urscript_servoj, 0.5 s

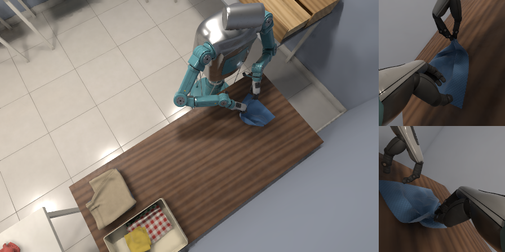R joints 28 53 -51 126 25 -39 28, 432 -121 87, 25 22 -94, 71 62 34, 0, tips 15 36 125, 21 48 125, 6 48 125. L joints 26 24 -58 128 4 -87 43, 363 39 58, 1 -1 -100, -92 39 -2, 36, tips 15 -21 125, 21 -73 125, 4 -73 126. Torso joints 305. Base. Camera 650 -747 1487, -24 17 -96, 57 82 0
servoj([0.4917, 0.9186, -0.8973, 2.1995, 0.4344, -0.6872, 0.4873]) # right
rq_move(255) # right
set_thumb([0.015, 0.036, 0.125]) # right
set_index([0.021, 0.048, 0.125]) # right
set_middle([0.006, 0.048, 0.125]) # right
servoj([0.4483, 0.4134, -1.0157, 2.2411, 0.0677, -1.5244, 0.7444]) # left
rq_move(158) # left
set_thumb([0.015, -0.021, 0.125]) # left
set_index([0.021, -0.073, 0.125]) # left
set_middle([0.004, -0.073, 0.126]) # left
set_torso([0.305])
set_base([0.000, 0.000, 0.0000])

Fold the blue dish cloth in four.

servoj([0.4916, 0.9181, -0.8969, 2.2000, 0.4340, -0.6882, 0.4881]) # right
set_thumb([0.020, 0.070, 0.109]) # right
set_index([0.018, 0.026, 0.113]) # right
set_middle([0.005, 0.037, 0.119]) # right
servoj([0.4286, 0.4352, -1.0323, 2.1767, 0.0699, -1.4129, 0.7173]) # left
